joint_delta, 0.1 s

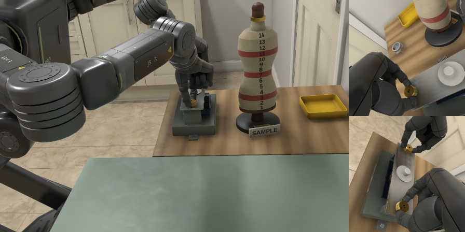R joints 98 47 -88 109 98 -55 -14, 473 -86 97, 0 0 -100, 28 96 0, 8, tips 17 30 123, 16 62 125, 7 45 63, -10 42 57, -22 42 51. L joints 109 31 -100 122 58 -85 98, 475 69 98, 0 0 -100, -100 -7 1, 8, tips 13 -30 124, 15 -62 125, 7 -45 62, -10 -43 55, -22 -41 51. Torso joints 182. Base. Camera 560 -923 518, -14 87 -48, 99 10 -10

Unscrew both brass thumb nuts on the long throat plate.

R466444545380663368145492t499512497i502486496m500500500r500499501l501499500 L503404496433569345743492t505484495i502513496m500500500r500500500l500500500 T501
